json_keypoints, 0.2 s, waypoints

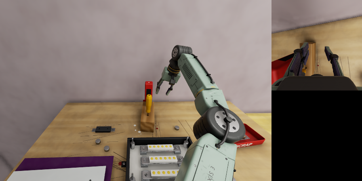R 895 -171 156, 25 21 -95, -11 -96 -24, 51. Base. Camera 247 -1 513, 88 -1 -48, -1 -100 0
{"arm": {"points": [864.4, -196.0, 269.0, 898.5, -136.8, 164.1, 890.7, -205.4, 146.9]}, "base": [0.0, 0.0, 0.000]}

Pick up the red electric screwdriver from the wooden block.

{"arm": {"points": [889.8, -172.1, 282.9, 919.8, -125.7, 167.6, 909.5, -213.0, 163.4]}}
